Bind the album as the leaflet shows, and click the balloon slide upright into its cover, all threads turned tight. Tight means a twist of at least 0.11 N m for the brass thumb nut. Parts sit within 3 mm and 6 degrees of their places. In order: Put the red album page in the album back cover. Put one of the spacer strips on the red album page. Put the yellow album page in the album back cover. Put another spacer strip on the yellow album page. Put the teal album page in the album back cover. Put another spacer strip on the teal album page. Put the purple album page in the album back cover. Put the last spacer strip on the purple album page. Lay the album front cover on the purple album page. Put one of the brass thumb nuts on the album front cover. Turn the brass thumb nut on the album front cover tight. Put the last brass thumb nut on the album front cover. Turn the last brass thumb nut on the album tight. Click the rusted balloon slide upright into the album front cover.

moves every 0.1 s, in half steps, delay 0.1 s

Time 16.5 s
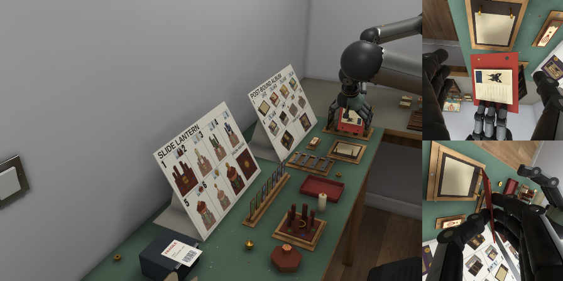C527 R638647593473560425498422438000t500490645i523506647m500506647r477506647e735588660 L626651572526586544414500551115t500567645i523434647m500434647r477434647e590568469

R498520470463542492500
R499518475469536495500 L501500496506500497500
R500510486480522498500
L501500499
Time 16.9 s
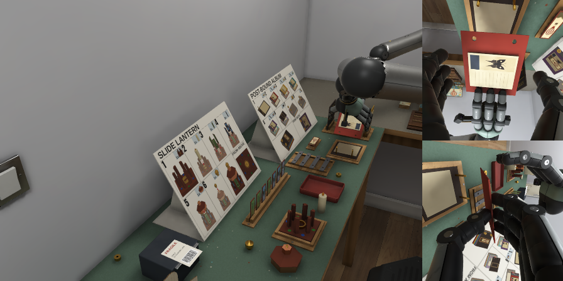C527 R637650587454543423478410462000t500490645i523506647m500506647r477506647e744596659 L626651572530580551414499551115t500567645i523434647m500434647r477434647e590572464

hold
hold
hold
hold
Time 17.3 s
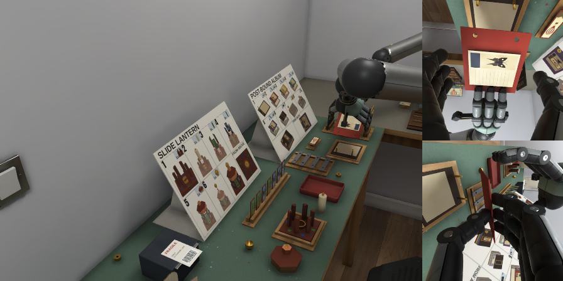C527 R636650587453542423478409464000t500490645i523506647m500506647r477506647e744596659 L626652573530580551414500551115t500567645i523434647m500434647r477434647e589572464

R503500494 L504498498
L504498498
hold
hold
L503514500498504496500
